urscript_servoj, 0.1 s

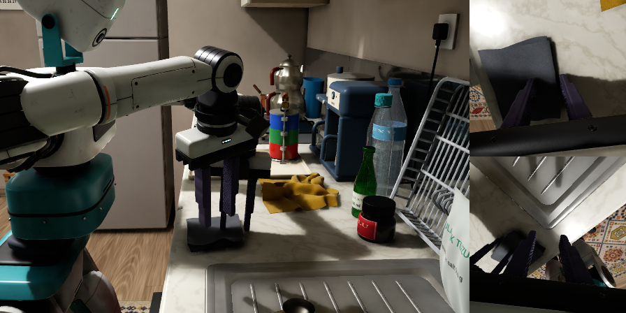R joints 133 66 -117 111 -61 88 97, 396 -278 132, 0 21 -98, -82 -56 -12, 41. L joints 92 -6 -89 68 96 -92 -15, 437 -96 22, -7 0 -100, 100 0 -7, 42. Torso joints 335. Base. Camera 389 -973 446, 5 96 -29, 100 -5 0
servoj([2.3137, 1.1463, -2.0502, 1.9325, -1.0704, 1.5285, 1.6919]) # right
rq_move(173) # right
servoj([1.6134, -0.1070, -1.5580, 1.1923, 1.6753, -1.6125, -0.2651]) # left
rq_move(172) # left
set_torso([0.335])
set_base([0.000, 0.000, 0.0000])

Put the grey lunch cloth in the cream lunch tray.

servoj([1.6124, -0.1045, -1.5581, 1.1960, 1.6746, -1.6112, -0.2639]) # left
set_base([0.000, 0.000, -0.0004])
